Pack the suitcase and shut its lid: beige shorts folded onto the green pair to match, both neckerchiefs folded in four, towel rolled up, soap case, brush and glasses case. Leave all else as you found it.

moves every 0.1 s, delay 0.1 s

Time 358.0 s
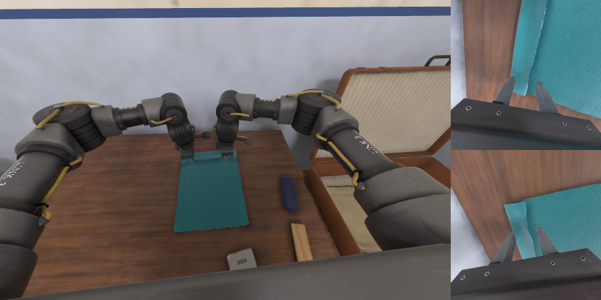C549 R499635363497597526510526404044e559557336 L459634359497596527510527404043e408557318 E494549

R501500488 L501500488 B511500500
R502500489 L501500489 B511500500
R501500489 L501500489 B511500500
R501500490 L501500490 B510500500
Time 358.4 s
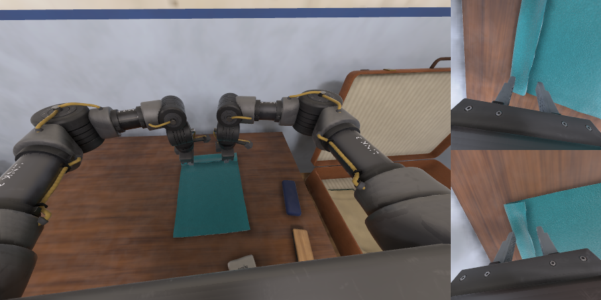C549 R500635358497596526510526404044e560557336 L460634354497596527509527404043e407557318 E494549

R501500490e500497500 L501500490 B510500500
R501500490e502494501 L501500490 B509500500
R501500491 L501500491e498497500 B508500500
R501500492 L501500492e498497500 B507500500
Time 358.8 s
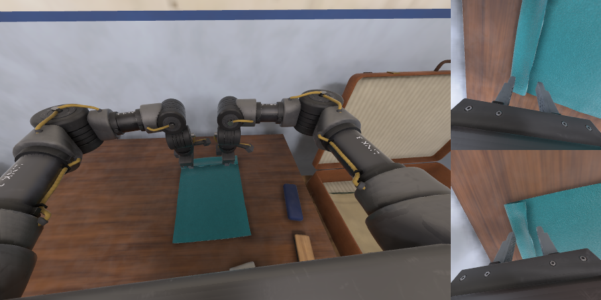C549 R500635354497596526510526404044e560556336 L460634350497596527509527404043e406557317 E494549

R500498493 L501498494e499494500 B507500500
R501501492 L501501493e499499500 B507500500
R501500495 L501500495e498498500 B505500500
R501500496 L500500495e499498500 B504500500
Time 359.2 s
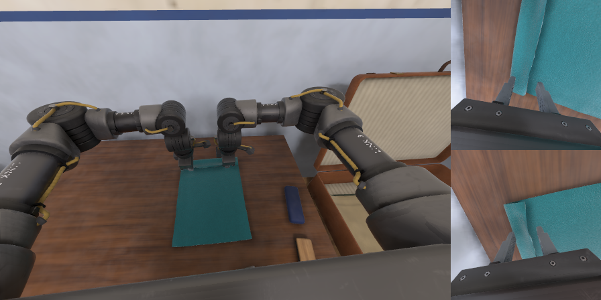C549 R500634351497596526510526404044e560555336 L461634348497596527510527404043e406556318 E494549

R500499496 L500499495 B503500500
R500500496 B503500500
hold
hold
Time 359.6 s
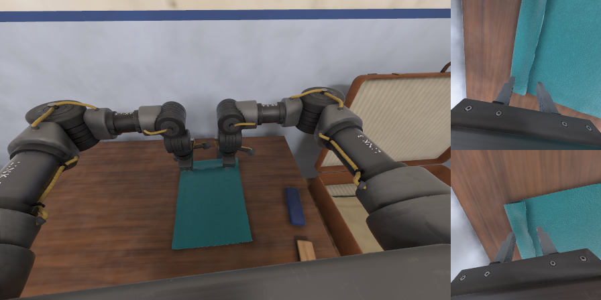C549 R501634350497596526510526404044e560556336 L461634346497596527509527404043e406555318 E494549

L501500499
hold
hold
hold
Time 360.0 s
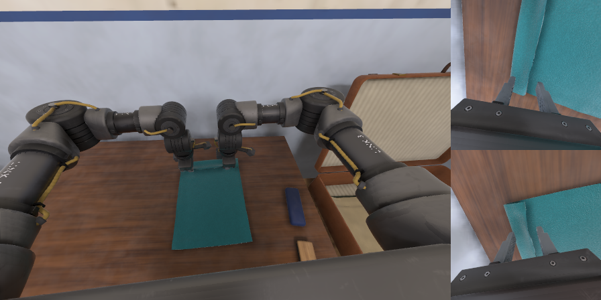C549 R501634350497597526510526404044e560556336 L461634346497596526509527404043e406555318 E494549

hold
hold
hold
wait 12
R498500505498500500497e499492500 L501500505498500500500e503493502
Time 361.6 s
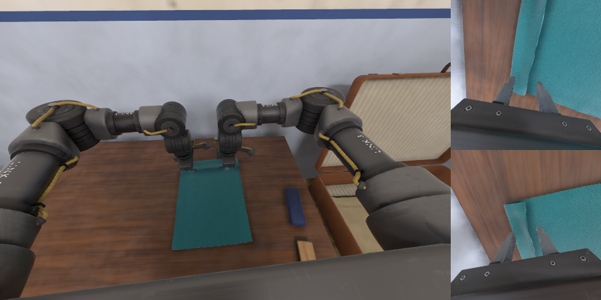C549 R501634350497597526510526404044e560556336 L461634346497596526509527404043e406555318 E494549

R496501511496500500491e496486501 L502501511496500499491e507487502
R495501518494500499500e491485500 L503501518494500499500e508483503
R494502521492500499493e487486500 L502502522492500499485e514485504
R494503521491500499500e484487499 L502504521491500499500e516487505
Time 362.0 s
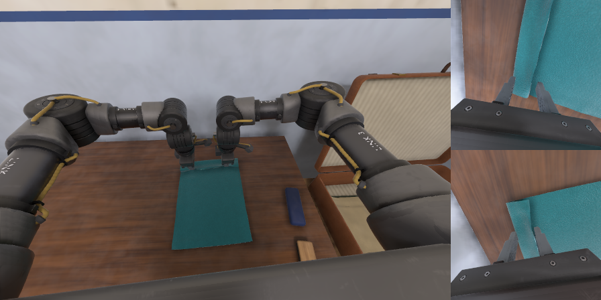C549 R499635354498598521510521403035e558551336 L461634350497598521510522403042e408551319 E494549

R494504520491500500494 L502505519491499498494
R496506516491500499500e480492498 L502507516491500499500e520492505
R498508513492500499500e479493497 L500510513491500499500e522492504
R498513510493499499500e479501497 L500514510493500499500
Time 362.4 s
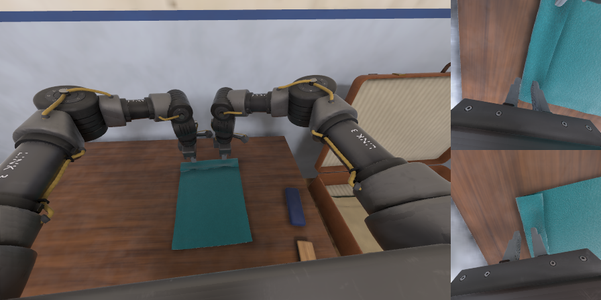C549 R497637361499600508510508401022e551548335 L462637357499600508511508401022e416547320 E494549

R499519506495500500500e486511497 L499519506495500499500
R499519502497500500500 L500519502497500500500
R501514501 L499514501499500500497
R501507500 L500507500
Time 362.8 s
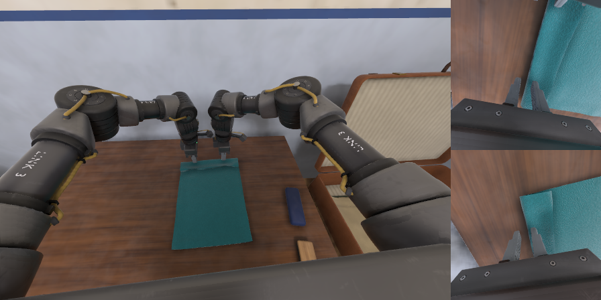C549 R497643364500600500511500401022e544550334 L462643360500600500510500401022e422549321 E494549

hold
hold
hold
hold
